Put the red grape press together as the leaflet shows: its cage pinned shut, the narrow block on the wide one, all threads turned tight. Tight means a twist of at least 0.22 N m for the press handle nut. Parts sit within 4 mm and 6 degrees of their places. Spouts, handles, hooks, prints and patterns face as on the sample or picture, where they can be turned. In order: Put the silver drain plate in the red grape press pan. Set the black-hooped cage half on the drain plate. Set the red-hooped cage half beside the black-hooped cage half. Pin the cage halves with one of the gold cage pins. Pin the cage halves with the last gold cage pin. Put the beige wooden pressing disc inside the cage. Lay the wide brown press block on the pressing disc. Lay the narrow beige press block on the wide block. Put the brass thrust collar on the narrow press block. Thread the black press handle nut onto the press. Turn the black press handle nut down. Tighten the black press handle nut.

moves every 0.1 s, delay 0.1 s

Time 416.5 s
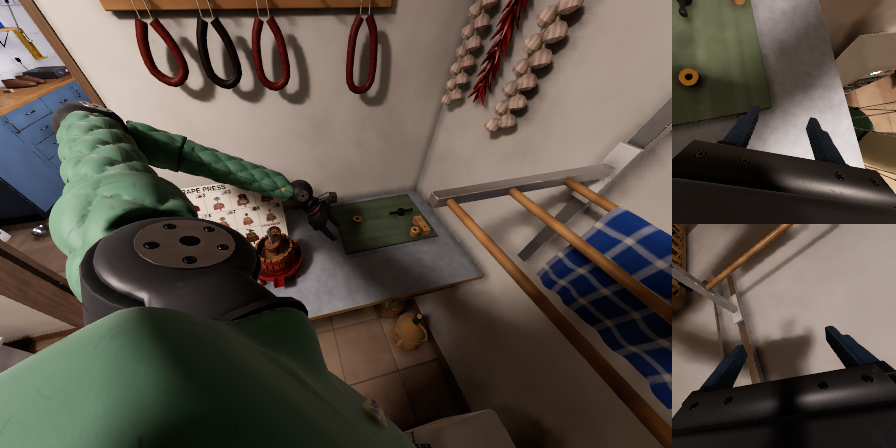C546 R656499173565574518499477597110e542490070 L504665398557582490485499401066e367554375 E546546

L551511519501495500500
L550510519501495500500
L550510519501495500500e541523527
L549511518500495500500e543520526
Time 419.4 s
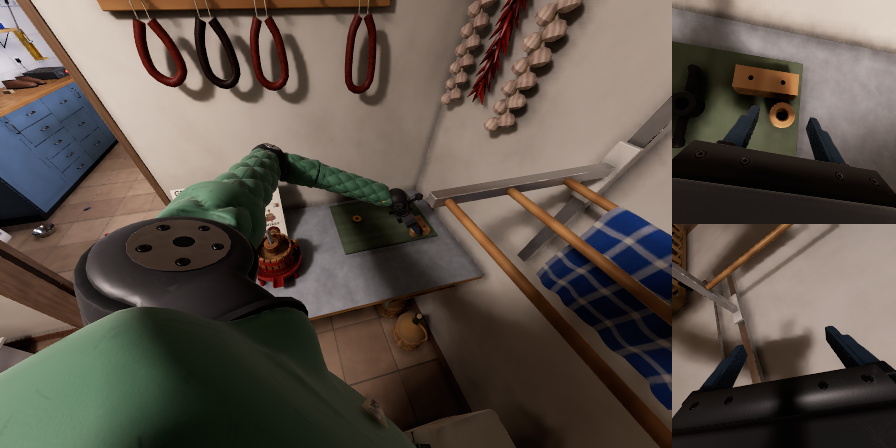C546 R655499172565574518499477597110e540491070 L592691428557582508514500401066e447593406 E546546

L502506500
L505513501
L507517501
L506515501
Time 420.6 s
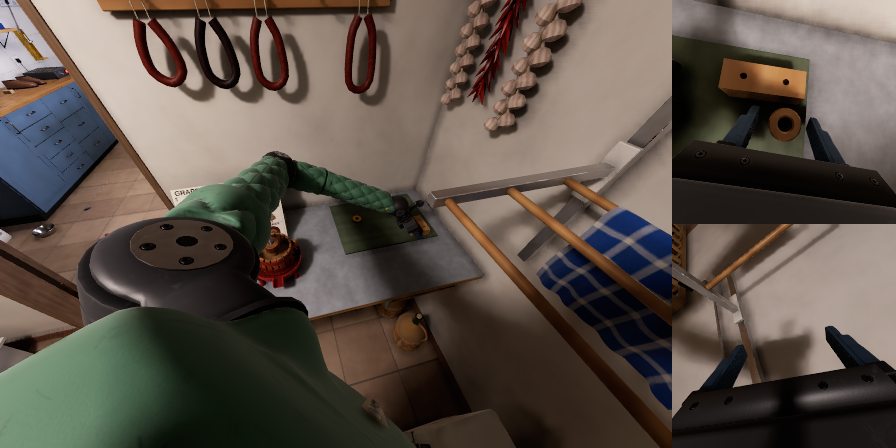C546 R655499172565574518499477597110e540491070 L596700430557582508514500401065e453599405 E546546

L499498499500500500460
L499498500500500500490
L500498500500500500490
L500499500500500500490
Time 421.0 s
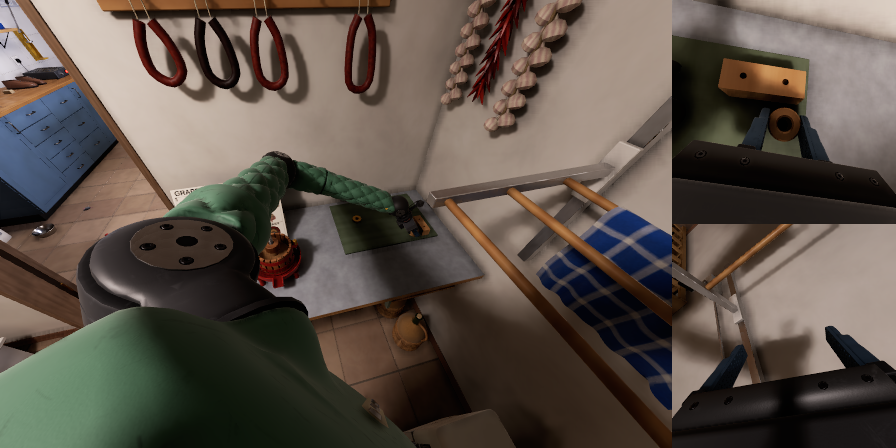C546 R655499172564574518499477597110e540491070 L596700429557582508514500401039e453599405 E546546

hold
L499498499
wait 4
L499488499
L497478499
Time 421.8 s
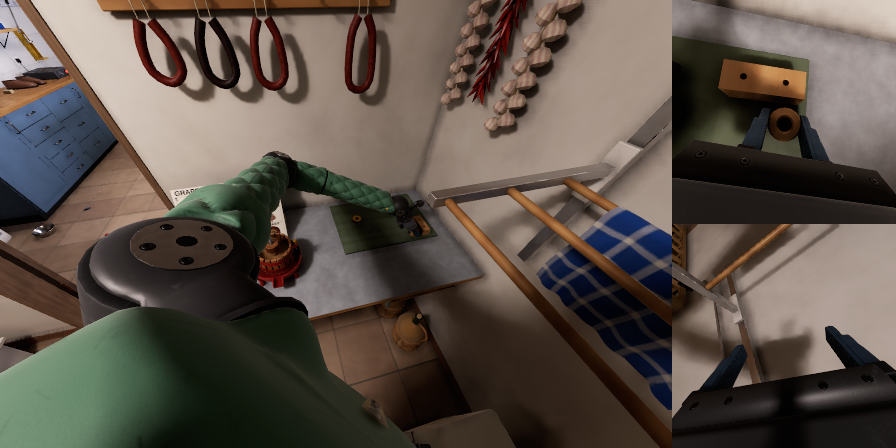C546 R655499172564574518499477597110e540491070 L596700429557582508514500401039e454599405 E546546

L487470497e487483505
L476470493500501500500
L462472490500502500500
L452478486500503500500
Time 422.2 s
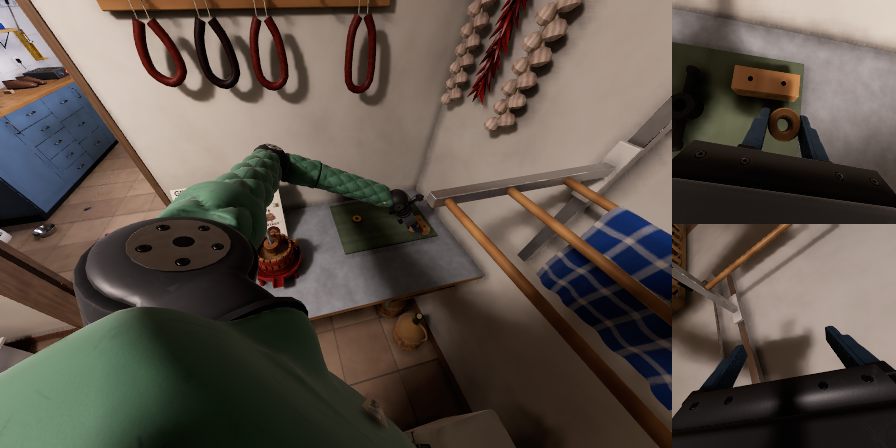C546 R655499172564574518499477597110e540491069 L591690428556582508514501401039e446593406 E546546

L447481486
L447481486499502500500
L448482486499503500500e452479491
L447481485500503500500e452477489
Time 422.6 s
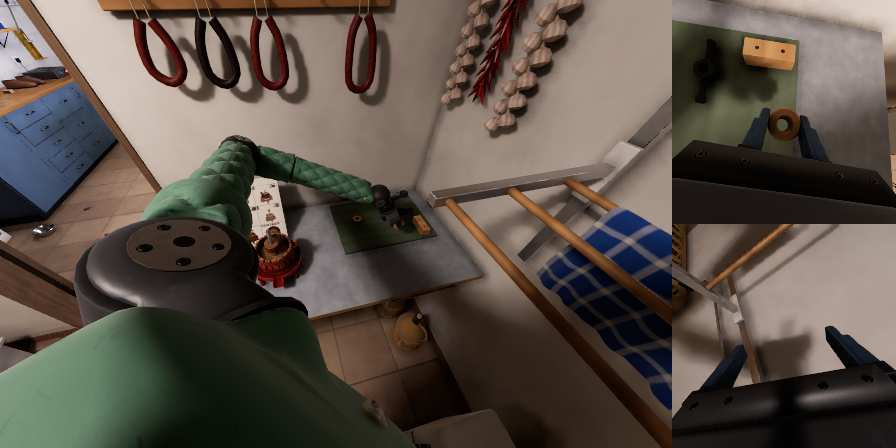C546 R655499172565574518499477597110e541491070 L571682423557582507511501401039e426585404 E546546

L449481485500503500500e454478487
L447480485500503500500e453478484
L447480485499503500500
L447480484499502500500
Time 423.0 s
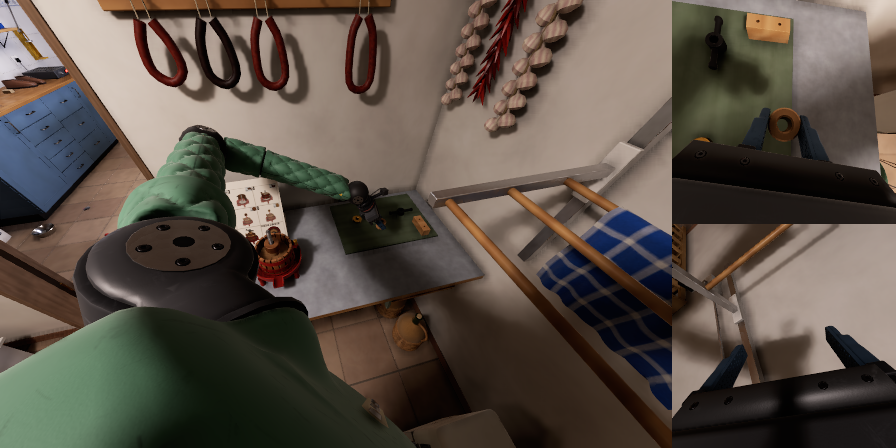C546 R656499172565574518499477597110e541491070 L549674418557582505507501400039e405576399 E546546

L447481485500502500500
L448481485500503500500
L448480485500503500500
L448480485500503500500
